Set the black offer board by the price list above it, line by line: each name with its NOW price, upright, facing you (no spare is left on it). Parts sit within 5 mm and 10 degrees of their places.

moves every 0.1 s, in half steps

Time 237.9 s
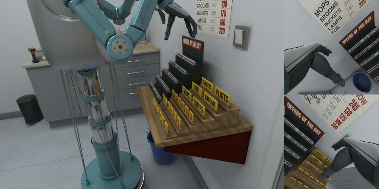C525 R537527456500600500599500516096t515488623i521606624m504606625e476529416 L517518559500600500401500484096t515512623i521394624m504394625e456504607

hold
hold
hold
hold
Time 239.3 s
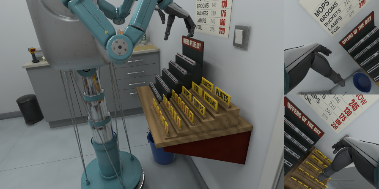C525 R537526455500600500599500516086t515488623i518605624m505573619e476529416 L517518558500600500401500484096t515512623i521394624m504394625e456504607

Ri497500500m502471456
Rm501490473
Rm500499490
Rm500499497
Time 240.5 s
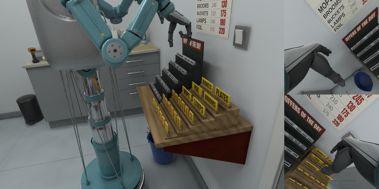C525 R539535454501600500599499516040t515505624i515577625m506543575e471531414 L516518565500600500401500484096t515512623i521394624m504394625e450502612

R507550493500502494500t500511500i500488500
R507552493500502494500t500512500i500489500
R507552496502502496500t500511500i500489500
R506552494502502496500t500510500i500495500
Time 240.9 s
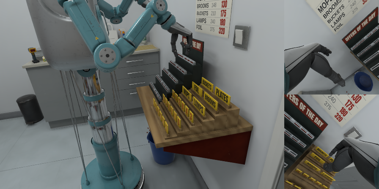C525 R541546453505600501599495514019t515519624i515564626m506543574e464534412 L516518565500600500401500484096t515512623i521394624m504394625e450502612

R506552494500502494500t500510500i500496500
R506554494500504494500t500511500
R506554497500504494500t500503499i501495499
R504552496500502494500t501513496i503484495m500500498
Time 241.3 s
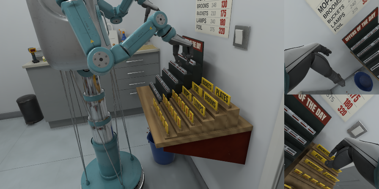C525 R542557452508600501599492512007t516529624i516559625m506543574e458537412 L516518565500600500401500484096t515512623i521394624m504394625e450502612

R504552496500502494500t500503500i499500500m500501500
R503548497502502496500t500506499i500497499m500500499
R503544497t499495502i498508502m500500501
R501538499500502497500t500499501i500503501
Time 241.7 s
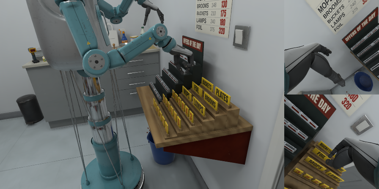C525 R543567451511599501599489511003t515533624i516557624m506543574e453538412 L516518565500600500401500484096t515512623i521394624m504394625e450502612

R501534499t499499501i499506501
R500526500
R500520500
R500512500501500499500
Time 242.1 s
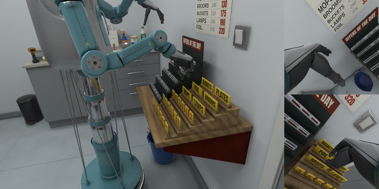C525 R543572451511599501599488510004t515533624i516561625m506543574e451539412 L516518565500600500401500484096t515512623i521394624m504394625e450502612

R500508500
R500506500
hold
hold
hold
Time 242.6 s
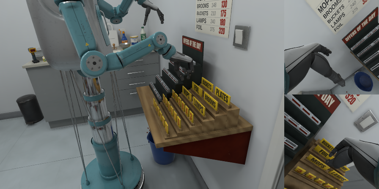C525 R543573451512599501599488510004t515533624i516561625m506543574e450539413 L516518565500600500401500484096t515512623i521394624m504394625e450502612

R503512500
R507526502
R513546502
R514558503
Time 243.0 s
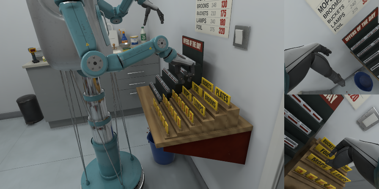C525 R544579451512599501599488510004t515533624i516561625m506543574e451539414 L516518565500600500401500484096t515512623i521394624m504394625e450502612

R510562502
R503554500499500499500
R500538500
R499524501
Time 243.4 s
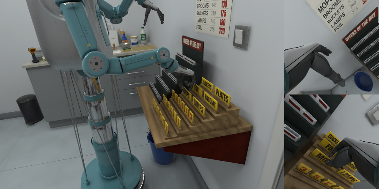C525 R546590452512599501599488510004t515533624i516561625m506543574e451540417 L516518565500600500401500484096t515512623i521394624m504394625e450502612

R500512500
R500506500
hold
hold
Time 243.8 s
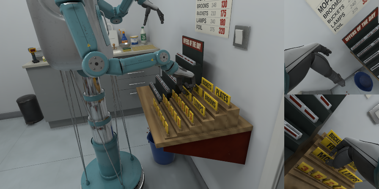C525 R546592452512599501599488510004t515533624i516561625m506543574e450540417 L516518565500600500401500484096t515512623i521394624m504394625e450502612

hold
R500502500t500505500i500497500
R500504500
Rt500505500i500497500
R500502500t500505500i500496500
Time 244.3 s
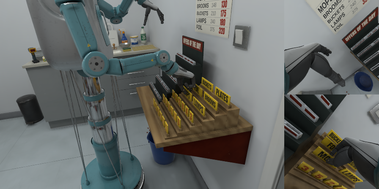C525 R546592452512599501599488510000t515538624i516558625m506543574e450540417 L516518565500600500401500484096t515512623i521394624m504394625e450502612

Rt500504500
R500498500t500504500i500496500
R500486500t500502499i500498499
R500470500t501506498i501494498m500500497
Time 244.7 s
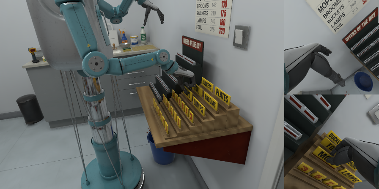C525 R546590452512599501599488510000t515540625i516556625m506543574e450540417 L516518565500600500401500484096t515512623i521394624m504394625e450502612

R500448503i501495498
R501430507t501506498i501495498m500500497
R502414520m500500497
R503404538m500500497
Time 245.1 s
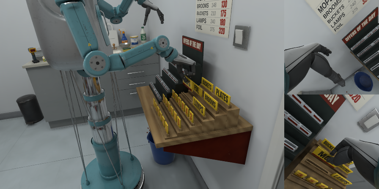C525 R546575455512599501599488510000t515541624i516556625m506544570e452540416 L516518565500600500401500484096t515512623i521394624m504394625e450502612

R506408561501500499500m500500497
R507420577
R508434589m500500497e553490546
R509444596499500499500e567478533
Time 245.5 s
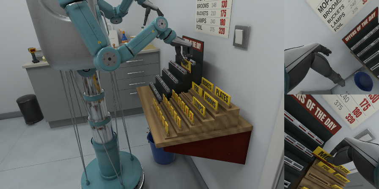C525 R547558472513599501599487510000t515541624i516556625m506544567e461539425 L516518565500600500401500484096t515512623i521394624m504394625e450502612

R510454601e576468527
R510462606501500499500e577462531
R510470609e574458540
R509476608501500499500e561460555
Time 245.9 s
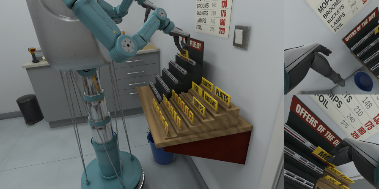C525 R550551494515599501598485510000t515541624i516556625m506544566e477531432 L516518565500600500401500484096t515512623i521394624m504394625e450502612

R510482609e539468576
R509486611501500499500e525470590
R509490613e525462587
R509494611e534448576
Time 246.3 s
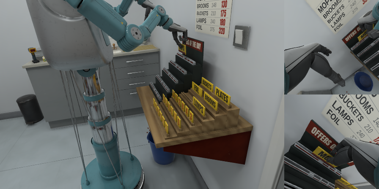C525 R551548518515599501598485509000t515541624i516556625m506544566e484524450 L516518565500600500401500484096t515512623i521394624m504394625e450502612

R508500595500498497500e534444562
R507504577e526448550
R505512545501500499500e515468530
R501516518e507486510
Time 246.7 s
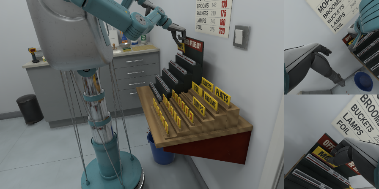C525 R553550531516599501598484509000t515541624i516556625m506544566e490513461 L516518566500600500401500484096t515512623i521394624m504394625e450503612

R500514503e506494497
Re506494494
hold
hold
hold
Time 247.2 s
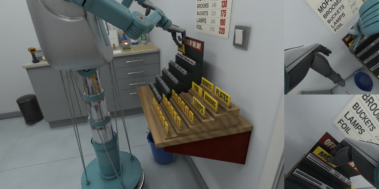C525 R553551531517599501598483509000t515541624i516556625m506544566e491512461 L516518565500600500401500484096t515512623i521394624m504394625e450502612

R500510500501500504500
R501518499501502507500e504494502
R501518499e507492499
R501514499e506492497
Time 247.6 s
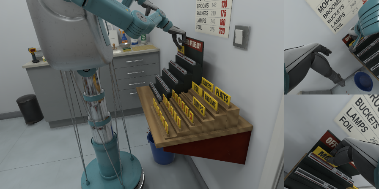C525 R553554531513599502599486509000t515541624i516556625m506544566e491511461 L516518565500600500401500484096t515512623i521394624m504394625e450503612

R500518500e504496499
R500522500e503498500
R500520500e503498500
R501510501e504494499
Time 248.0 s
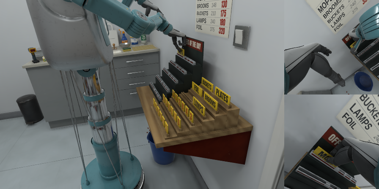C525 R553558531514599502599486508000t515541624i516556625m506544566e492510461 L516518565500600500401500484096t515512623i521394624m504394625e450503612

R500504500
hold
hold
hold
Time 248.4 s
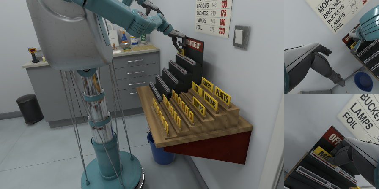C525 R553558531514599502599486509000t515541624i516556625m506544566e492510461 L516518565500600500401500484096t515512623i521394624m504394625e450503612

R500504500t500503499i500497499
Rt500499500i500499500e504494499
Ri500501500
Rt500498500i500502500e507490496
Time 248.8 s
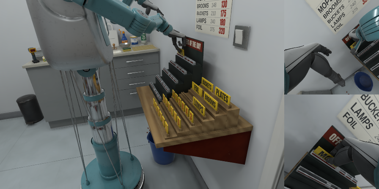C525 R553559531514599502599486509000t515539624i516557625m506544566e493509461 L516518565500600500401500484096t515512623i521394624m504394625e450502612

R499500499t500498500i500503500
R499496499t500497500i499503500e509490495
R497494500t500495500i499503500m500500502e510488496
R499488501t500495500m500501504e510486496
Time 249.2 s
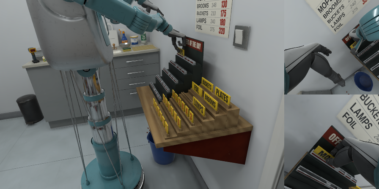C525 R552558531514599502599486508002t515535624i516560625m506544567e495507460 L516518565500600500401500484096t515512623i521394624m504394625e450503612

R499478501e514480495
R499466499m500501503e519474491
R494460494m500500502e514484486
R490462484m500500502
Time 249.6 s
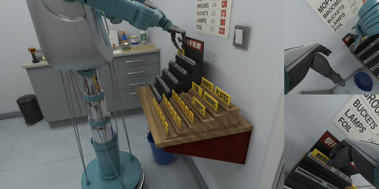C525 R551551530514599502599486509005t515533624i515561625m507545571e498503458 L516518565500600500401500484096t515512623i521394624m504394625e450503612

R484478460m500500502
R479496432
R478514410m500500502
R477522400
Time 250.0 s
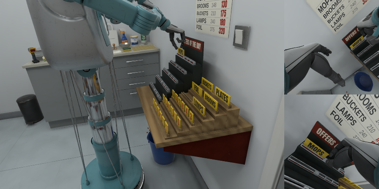C525 R547551515514599502599486509005t515533624i515561625m507544573e499507443 L516518565500600500401500484096t515512623i521394624m504394625e450503612

R478528396m500499501e491516395
R480530398m500499501e487510396
R480534398e480508401
R483534398500500503500
